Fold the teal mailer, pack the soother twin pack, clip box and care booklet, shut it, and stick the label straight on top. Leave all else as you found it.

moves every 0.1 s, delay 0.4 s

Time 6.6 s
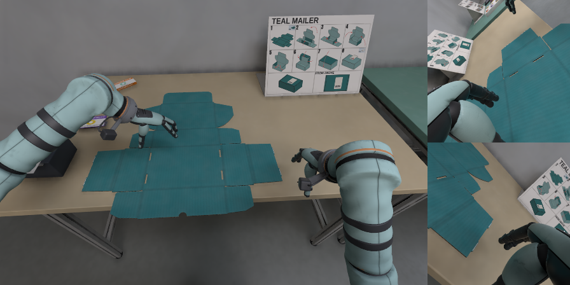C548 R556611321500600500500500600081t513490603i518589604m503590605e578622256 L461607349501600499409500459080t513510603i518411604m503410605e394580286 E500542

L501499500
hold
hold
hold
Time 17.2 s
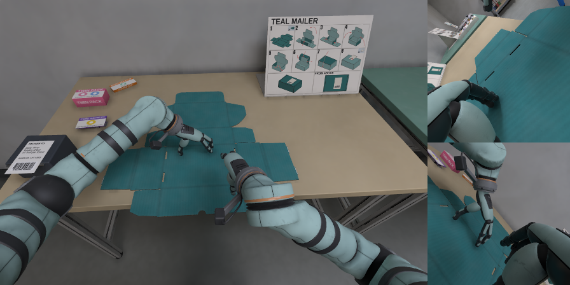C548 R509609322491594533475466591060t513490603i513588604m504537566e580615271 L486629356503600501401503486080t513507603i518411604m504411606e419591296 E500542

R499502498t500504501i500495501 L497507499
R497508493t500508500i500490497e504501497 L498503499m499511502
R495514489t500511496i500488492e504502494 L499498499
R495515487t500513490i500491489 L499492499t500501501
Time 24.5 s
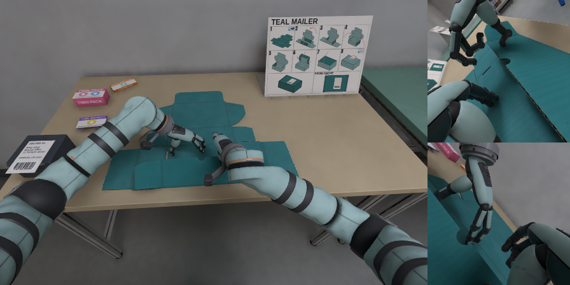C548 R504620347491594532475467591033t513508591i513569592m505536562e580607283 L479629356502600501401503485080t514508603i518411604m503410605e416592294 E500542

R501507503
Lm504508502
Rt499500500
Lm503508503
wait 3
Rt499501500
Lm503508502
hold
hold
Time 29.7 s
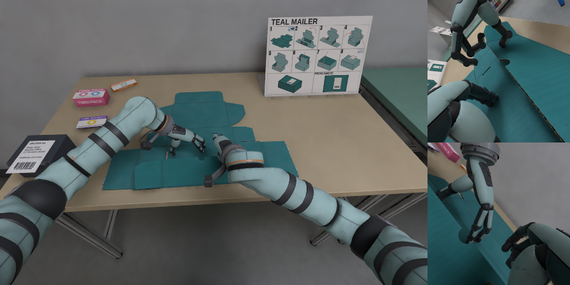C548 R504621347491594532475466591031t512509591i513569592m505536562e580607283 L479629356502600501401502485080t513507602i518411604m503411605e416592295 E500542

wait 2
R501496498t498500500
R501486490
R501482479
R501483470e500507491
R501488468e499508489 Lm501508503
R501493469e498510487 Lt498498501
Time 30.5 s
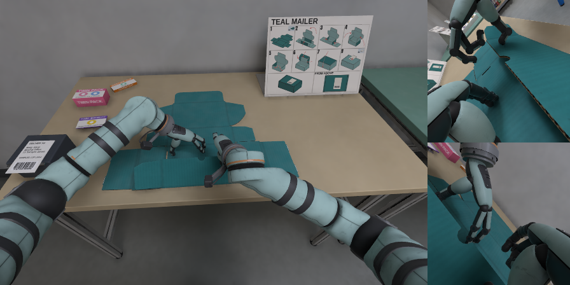C548 R504619345491594532475466591031t512509591i513569592m505536562e580607283 L479629356502600501401502485080t514508602i518411604m504411605e416591294 E500542

R501497469t501500500e498512485 Lm501507503
R501501471t502500500e498512484 Lt498498500
R500501481e499507489 Lm501507502
R500500493e499502496
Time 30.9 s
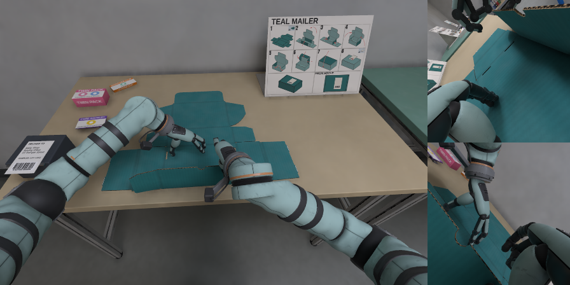C548 R505613333491594533475465591031t511509591i513569592m505536562e579610278 L479629355502600501401503485080t514508602i518411604m505411605e416592294 E500542

Lm501507502
hold
Lm501506502
hold
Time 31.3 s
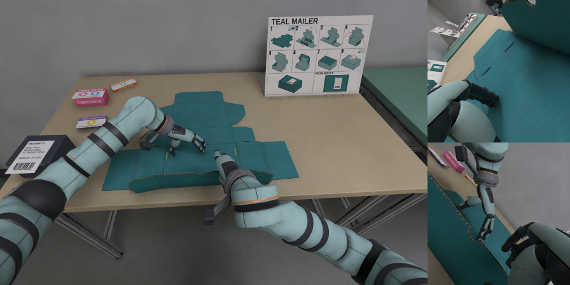C548 R505613324491594533475465590031t513509591i513569592m505536562e579615273 L479629356503600501401503485080t514507602i518411604m504411606e416592294 E500542

Lm500506501
hold
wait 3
Lm501505502
hold
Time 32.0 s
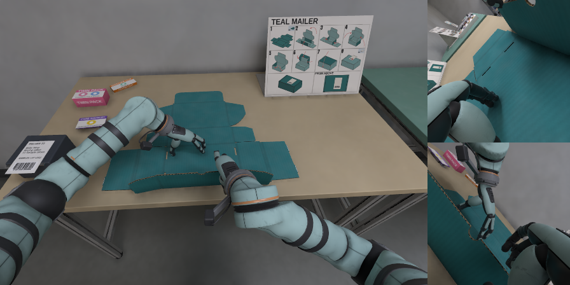C548 R505613323491594533475466591031t513509591i513569592m505536562e579615272 L479629355502600501401503486080t513507602i518411604m504411605e416592294 E500542

hold
Lt498499500
Lm500505502
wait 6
R516497503497493498500t500499501i500502501
R532495505495486495500t500494507i500507508 Lt499499500m501504502
R538493505494483495500t500490511i500512513e554469505
R538493505494483495500t499486511i501514510e553464502
R538493505494483495500t500487506i501511504e549463498
R537493505494483495500t502491502i500506500e544462494
R537493505494484494500t501496500e538462492 Lm500504502
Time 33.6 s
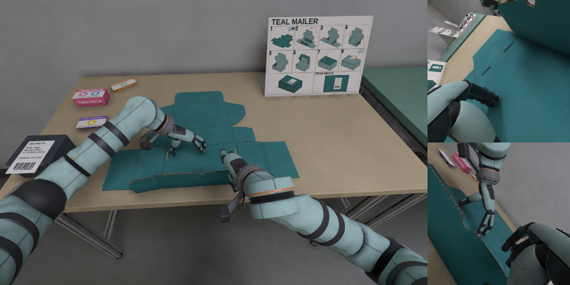C548 R512612324491595529465470589034t513508593i512572594m505536562e588610274 L479629355502600501401502486080t513507602i518411604m503410605e416592294 E500542

R538493505494484494500t500497500e532463490
R537494504494483495500e527466489
R536495503494483495500e522470490
R535499499494484495500e517477488
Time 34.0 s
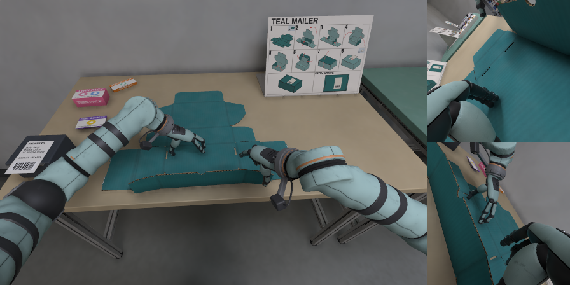C548 R528609326493598518441481578058t513492604i513588604m505536562e610594273 L479629355503600501401503486080t513507602i518411604m504411605e416592294 E500542

R531506493494484495500
R522515484494483494500 Lm501503502
R512522477494484494500
R502527475494486495500
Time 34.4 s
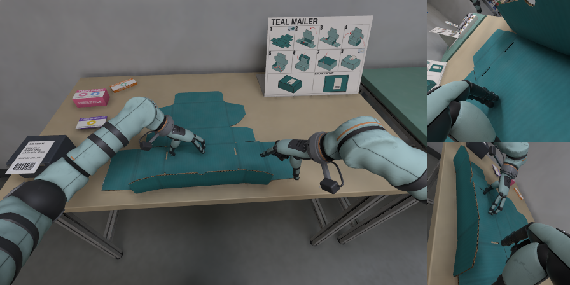C548 R544607327498600509422493562061t513489603i512589604m505536562e622580268 L479629355503600501401503486080t513507602i518411604m503411605e416592294 E500542

R493530475495489496500
R477529482498494498500
R467525493499498499500 Lm500502502
R481514511
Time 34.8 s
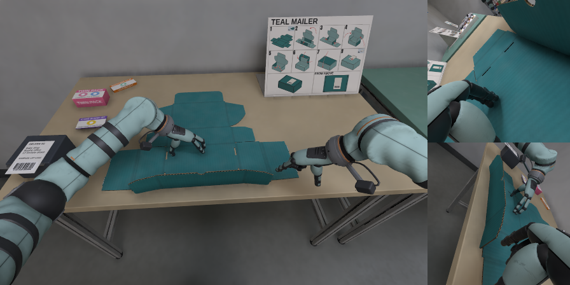C548 R554613320504600501409504541061t513489603i512589604m505536562e626576262 L479629355503600501401503486080t513507602i518411604m504411605e416592294 E500542

R500503526e490507513
R507498532500499500500e490503515
R505498534501496500500
R497498534501493500500
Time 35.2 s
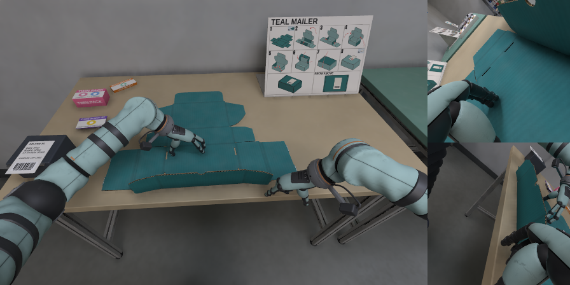C548 R546626313508600497405509530061t513489603i512589604m505536562e622584264 L479629356503600501401503486080t513507602i518411604m504411605e416592294 E500542

R490498532500492500500
R483498529499492500500i500501500 Lt500499501
R477499525498491500500 Lm500502501
R471499519495491501500
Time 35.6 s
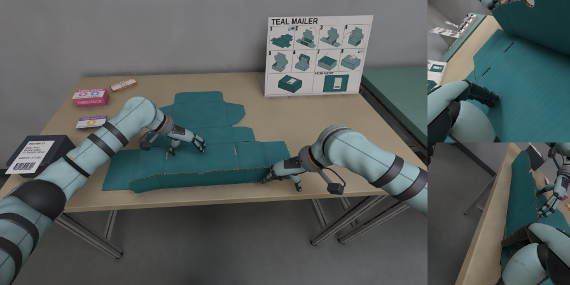C548 R547627326508600497404509527061t513489603i512589604m505536562e617586271 L479629355503600501401503486080t513507602i518411604m503411606e416592294 E500542

R468499512493491501500i500503499 Lt500499500m500501501
R466498503492490500500i500504499
R467499495492490500500
R471499485491490500500i500504498 Lm500500501
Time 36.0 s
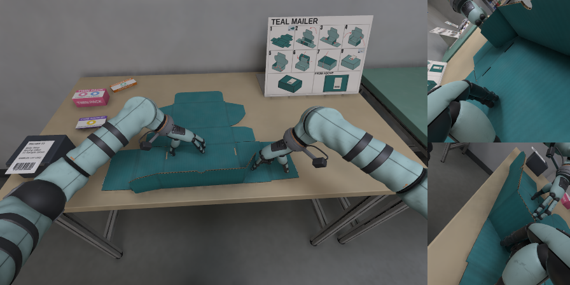C548 R540627338509600496401509514060t513489603i513587605m505536562e606586284 L479629355503600501401503486080t513507603i518411604m503411606e416592294 E500542

R476499479491490500500
R487500486495494500500i500504498
hold
R500499499i500505498
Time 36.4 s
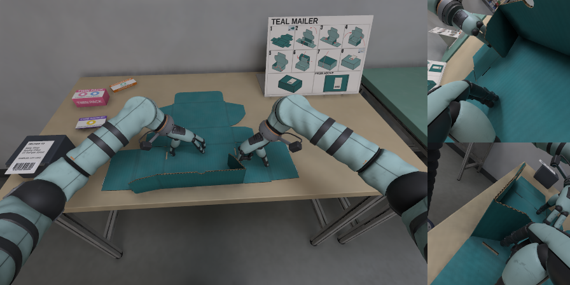C548 R526627340509598485400509497060t513489603i513588604m505536562e592585295 L479629355503600501401503486080t513507602i518411604m504411605e416592294 E500542

hold
Ri500505498
hold
hold
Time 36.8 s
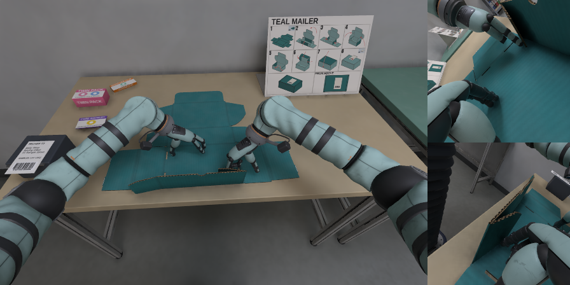C548 R520627334512597478401509487060t513489603i513587604m505536562e588585297 L479629355502600501401502486080t513507602i518411604m503410605e416592294 E500542

Ri501503499
hold
Ri501502499
hold
Ri501500500
Ri501499500
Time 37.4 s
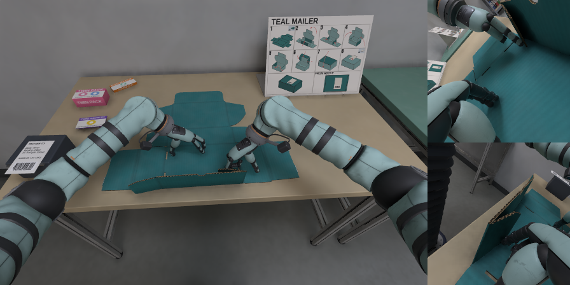C548 R520627334511597478401509488062t513489603i512591603m505536562e588585297 L479629355502600501401502486080t513507602i518411604m503410605e416592294 E500542

Ri501499501
Ri500498501
hold
R506498505503501502500t500509501i500488500
R516496515509504504500t500513497i500482492
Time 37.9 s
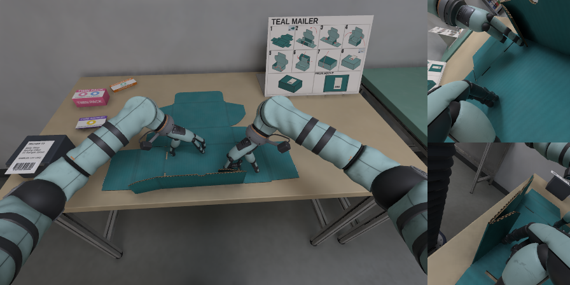C548 R520627334511597478401509488062t513489603i513591603m505536562e588585297 L479629355502600501401502486080t513507602i518411604m503410605e416592294 E500542

R523495521514507506500t500515490i500484489
R525494522515507507500t500512487
R521494524513506507500t500504493i500497494
R514495528509506507500t500503495i500499497
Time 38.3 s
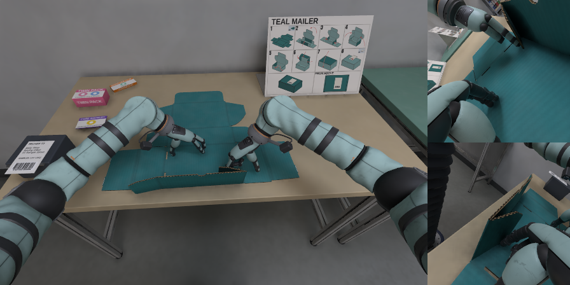C548 R522626336509598481401507489053t513494604i513583604m505536562e589585296 L479629355502600501401502486080t513507602i518411604m504410605e416592294 E500542

R508496530506505508500t499503500i500496499
R505497530505505509500t500500499i500500499
R505498530505505509500t500500499
R504499530505505508500t500500498
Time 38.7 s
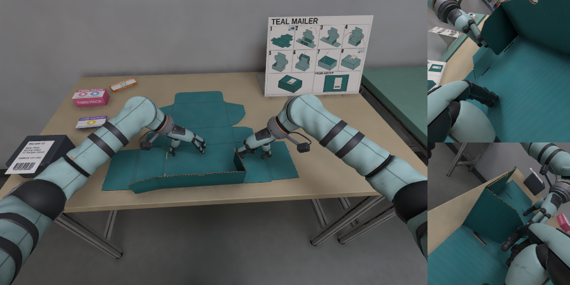C548 R531624347498600501400498500033t513507593i513570592m505536562e596587291 L479629355502600501401502486080t513507602i518411604m503410605e416592294 E500542

R503502529506505508500i500501500
R501505529506505509500 Lm500500502
R499508529505505509500
R498510529505505508500
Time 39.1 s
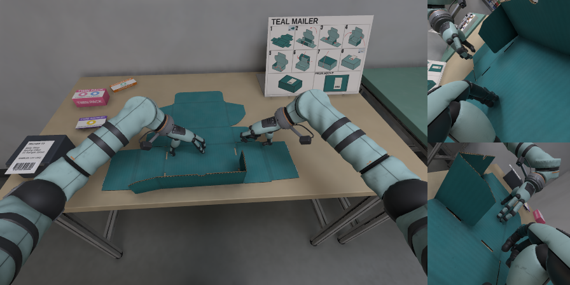C548 R533623361485598509402484507032t513509592i513569591m505536562e593588292 L479629355502600501401502486080t513507602i518411604m503410605e416592294 E500542

R498509522505504506500 Lm500500501
R499504510
hold
hold
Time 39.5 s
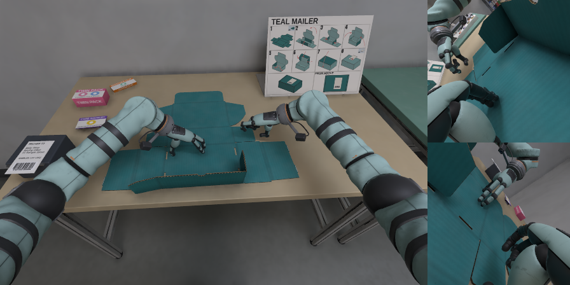C548 R533626374473595517405470512031t513509591i513570591m505536562e585589295 L479629355503600501401503486080t513507602i518411604m503410606e416592294 E500542

hold
hold
hold
hold
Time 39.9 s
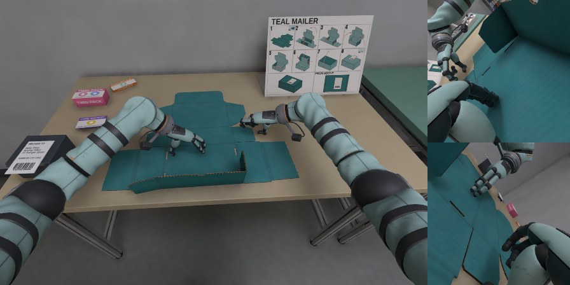C548 R533628378470593521407466514031t513509591i513570591m505536562e580589297 L479629355502600501401503486080t513507602i518411604m503410605e416592293 E500542

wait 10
R500500500 Lm500499500
hold
R499503500499501497500
R498506500498501493500 Lm500500501
R498507501498501491500 Lt500499500
R498507501498502491500
R496503500
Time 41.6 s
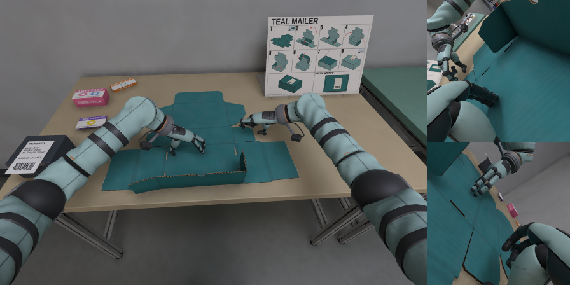C548 R533628378470593521407466514031t513509591i513570591m505536562e580589297 L479629355502600501401502486080t513507602i518411604m503410605e416591294 E500542

R495500499
R495499499
R495499500 Lm500500502
hold
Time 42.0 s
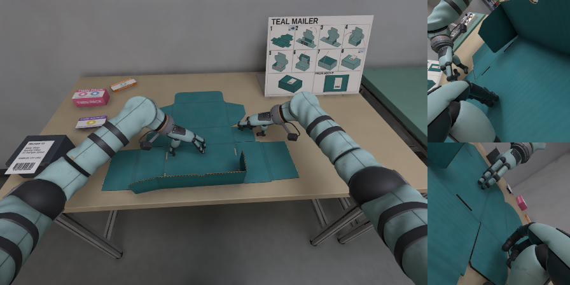C548 R532631378481596519404478517031t513509591i513570591m505536562e579588298 L479629355502600501401502486080t513507602i518411604m503410605e416591294 E500542

R498499500 Lt501500500
R498495500
R498490500
R497486499500500499500
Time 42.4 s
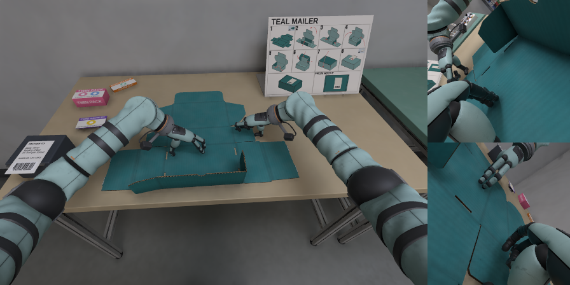C548 R530631378483597519404479517032t513509591i513570591m505536562e578588299 L479629355502600501401502486080t513507602i518411604m503410605e416591294 E500542

R495484499500500498500
R493485500498501493500t500502499
R493489500497502489500
R502499501499501495500
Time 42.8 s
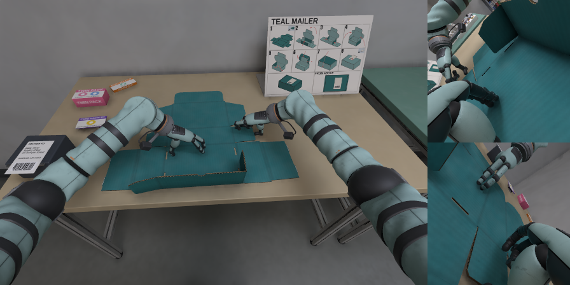C548 R530629378483597519404479517032t513508591i513570591m505536562e578587299 L479629355503600501401503486080t513507602i518411604m504411605e415592293 E500542

R513509501501499504500 Lm500499501
R514515500502499508500
R508517500502499508500
R501512500501499505500t500499500
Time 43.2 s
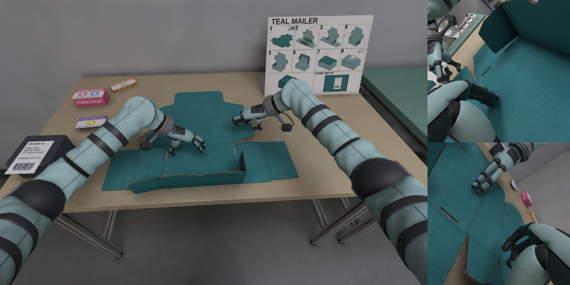C548 R528624378493598517402490519032t512508591i513570591m505536562e579583301 L479629355503600501401503486080t513507602i518411604m504411605e415592293 E500542

R495506499
R492501499 Lt500499500
R492498499500500501500
R495490499501500504500
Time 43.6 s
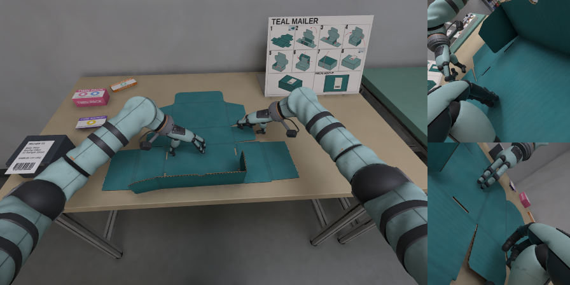C548 R532630378484597519403481517030t512510591i513570591m505536562e579587299 L479629355503600501401503486080t513507602i518411604m504410605e416592293 E500542

R497482499502499508500
R496478499502498509500t501500500
R493478499501498507500
R489478499500499504500
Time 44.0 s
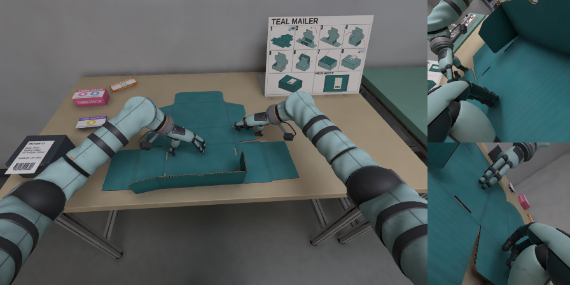C548 R529631378482596519404479516031t512509591i513570591m505536562e578588299 L479629355503600501401503486080t513507602i518411604m504410605e416592293 E500542

R485480498500500502500
R481483498
R479487498
R476492498
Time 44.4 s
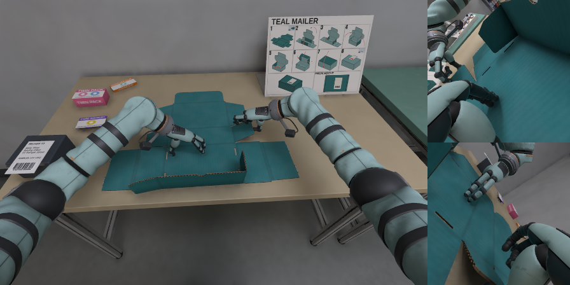C548 R527623378471593521406468514031t513509591i513570591m505536562e579588298 L479629355503600501401503486080t513507602i518411604m504410605e416592293 E500542

R475497498 Lm499500501
R475502498
R474506498t499500500
R473513498
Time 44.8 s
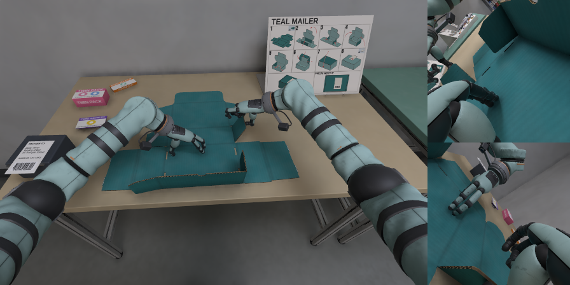C548 R519615377470593521407466514032t513509591i513570591m505536562e578587299 L479629355503600501401503486080t513507602i518411604m504410605e416592293 E500542

R473519498
R478521498 Lm500501501
R485520499 Lt501500500
R493512499
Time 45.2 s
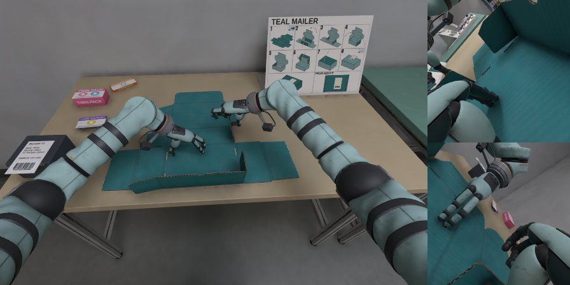C548 R507616376469593521407466514031t513509591i513570591m505536562e572587300 L479629355502600501401503486080t513507602i518411604m503410605e416592294 E500542

R498503500
hold
Rt501500500
hold
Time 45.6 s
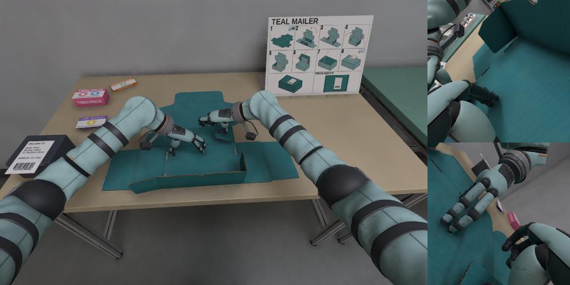C548 R498625376469593521407466514031t512509591i513570591m505536562e563589300 L479629355502600501401502486080t513507602i518411604m503410605e416592294 E500542

R503496500
R514481501
R526465502
R532463502
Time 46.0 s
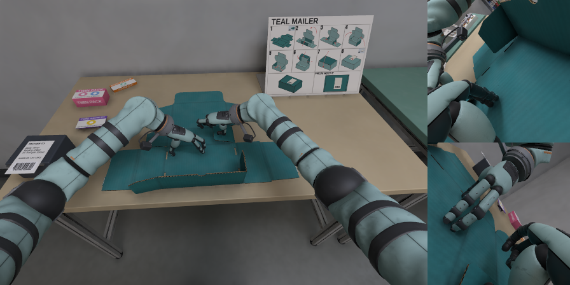C548 R497626376469593521407466514031t512509591i513570591m505536562e563589300 L479629355502600501401503486080t513507602i518411604m503410605e416592293 E500542

R534470500
R540486491498497500500
R546500482496494500500e533501490
R550506479495492501500
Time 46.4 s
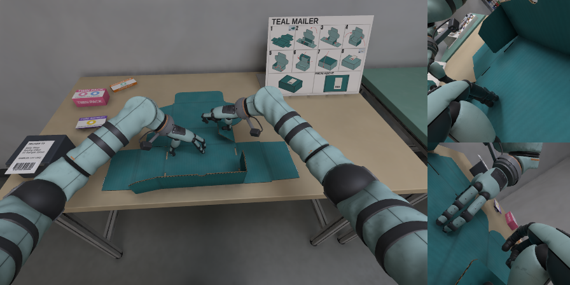C548 R503618376470593522407466514031t513509591i513570591m505536562e569588300 L479629355502600501401503486080t513507602i518411604m503410605e416592293 E500542

R551507478495492501500
R550508477495492500500 Lm500501502
R550508477495492500500
R549510478495492501500
